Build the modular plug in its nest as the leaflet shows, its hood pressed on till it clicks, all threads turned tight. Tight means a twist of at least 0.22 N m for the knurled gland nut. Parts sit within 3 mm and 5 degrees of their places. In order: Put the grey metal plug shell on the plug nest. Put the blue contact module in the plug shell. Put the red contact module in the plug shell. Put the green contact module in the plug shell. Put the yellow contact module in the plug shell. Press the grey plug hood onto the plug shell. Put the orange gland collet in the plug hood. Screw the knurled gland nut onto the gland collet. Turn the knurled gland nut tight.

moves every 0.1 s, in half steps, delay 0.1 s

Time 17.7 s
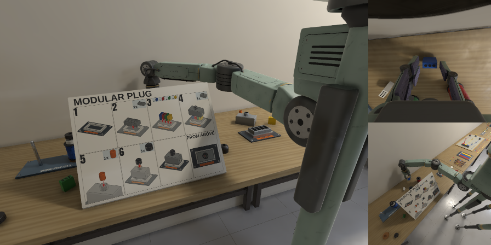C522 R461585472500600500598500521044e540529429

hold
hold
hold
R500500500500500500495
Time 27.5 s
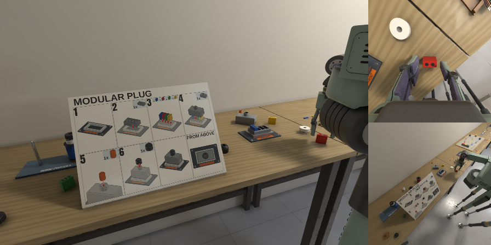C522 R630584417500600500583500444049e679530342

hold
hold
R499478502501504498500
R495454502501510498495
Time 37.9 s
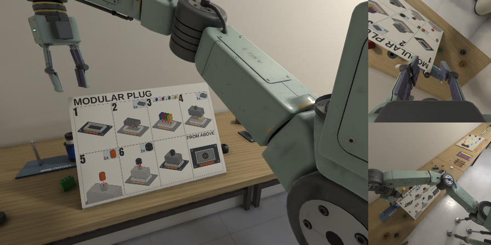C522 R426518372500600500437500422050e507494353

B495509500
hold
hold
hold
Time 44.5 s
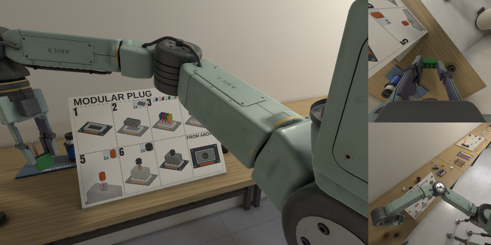C522 R412554350505600499458501409033e496510354

R606478499497484501500
R605482508498484499500
R604484514498484499500
R602484518498484499500
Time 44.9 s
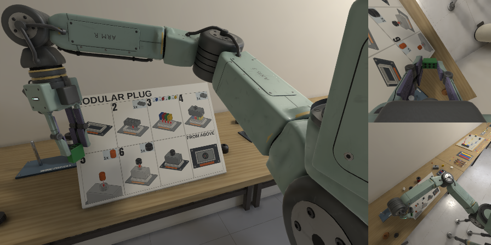C522 R435550350504600499469500405033e518506361

R605484521498484499500e600508517
R604486523497486501500e599514511
R605488526499484502500e602514506
R605488526500484500500e603516500
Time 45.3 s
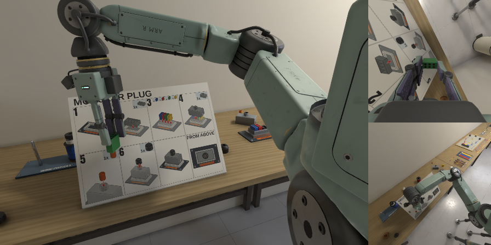C522 R457546354502600499480499402033e540507365

R602488526500484500500e602498485
R604490527498484499500e606488474
R604490527500484500500e602500472
R603492529500484500500e602502465
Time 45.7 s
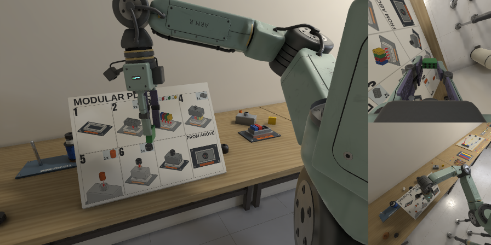C522 R480543360501600500492500400033e563507362

R604496530499484502500e599500457
R603500529499486502500e598494447
R595504527500486500500e585496446
R586508527501486498500e571510455
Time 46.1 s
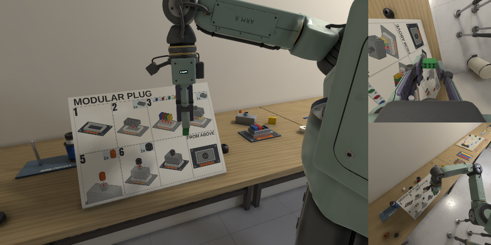C522 R502543366500600500504500400033e585508353

R568512522500490500500e556508460
R548514517500492500500e540494465
R525508509e519488478
hold
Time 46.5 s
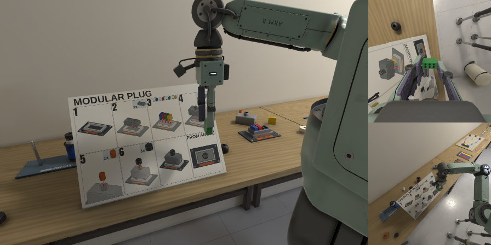C522 R515545370499600500512500401033e597508344

hold
hold
B501499500
B503495500
B505490500
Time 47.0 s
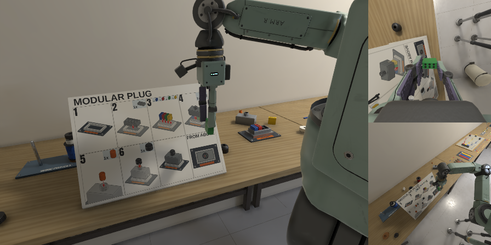C522 R515545370500600500512500401033e598507343

B508485500
B512480500
B514476500
B516472500
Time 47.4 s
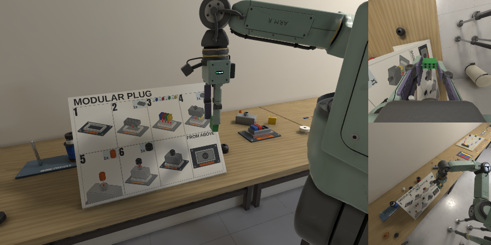C522 R520545375500600500512500401033e603507348

B518468500
B521464500
B522462500
B523460500
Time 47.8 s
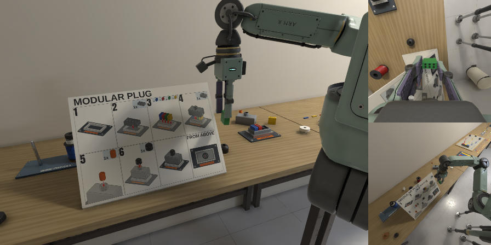C522 R531545387500600500512500401033e614507360

B523459500
B524458500
B524458500
B524458500
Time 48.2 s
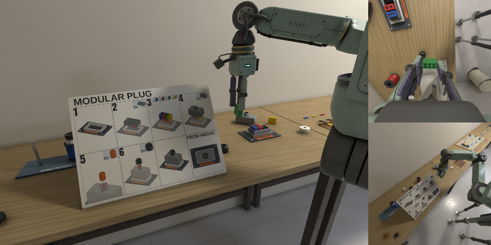C522 R545545403500600500512500401033e627507375

B524459501
B523461501
B521463500
B519466500
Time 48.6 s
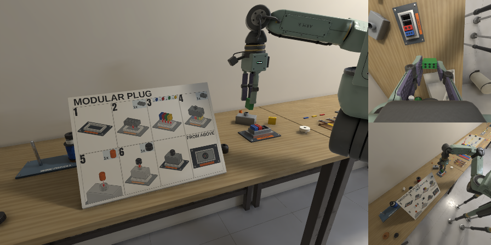C522 R558545418500600500512500401033e641507391

B518468500
B516473500
B514477500
B511481500
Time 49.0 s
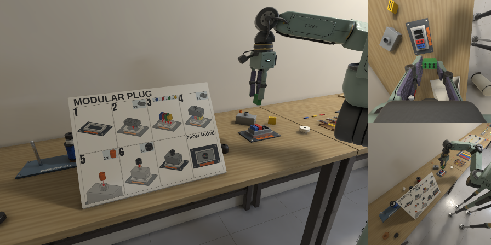C522 R569546430500600500512500401033e652507402

B508486500
B505491500
B502496500
hold
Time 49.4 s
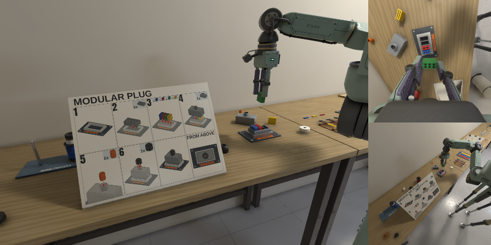C522 R574545436500600500512500401033e657507408

hold
hold
hold
R514512508501496498500
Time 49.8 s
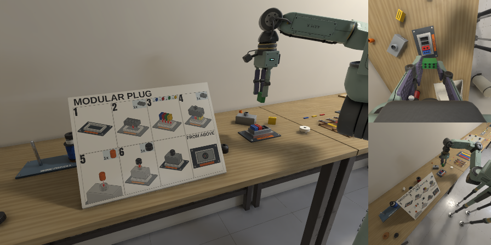C522 R574545436500600500512500401033e657507408

R527526517502492497500
R527552522501488494500
R515572522502484492500
R505582516504482493500
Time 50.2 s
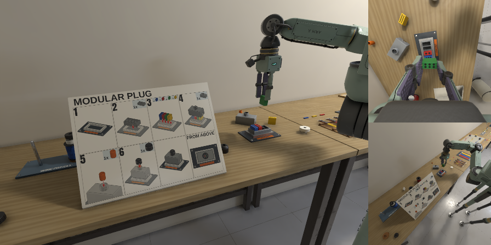C522 R579552439502600501517500401033e660511408

R498578508503482495500
R495564504503486495500
R495548502502490497500
R497524501
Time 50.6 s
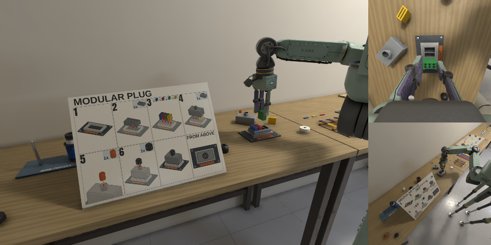C522 R579568441507600503529501404033e659519411

hold
hold
hold
R504502500501502498500
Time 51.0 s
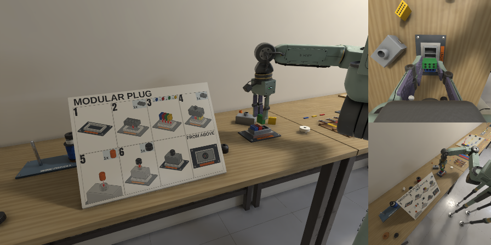C522 R578571441508600504531501405033e659520411

R509506500
R507520499
R503532499
R500530500
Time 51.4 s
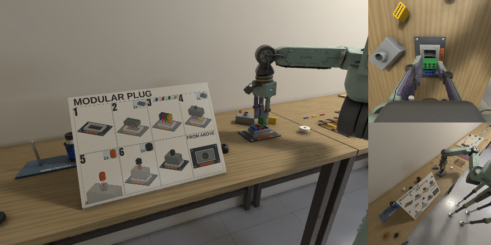C522 R580573441508600504531501405033e660521411

R500522500
R500524500
R500526500502502501509
R498522499
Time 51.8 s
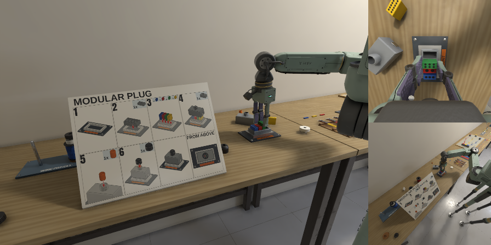C522 R580580441508600504530501405033e660523411

R500514500500500500500
R500506500
hold
hold
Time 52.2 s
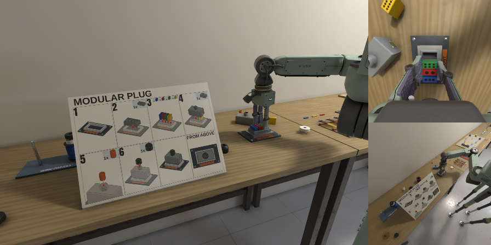C522 R580582441508600504530502405034e661525411

hold
hold
R500504500500500500510
R500504500500500500509
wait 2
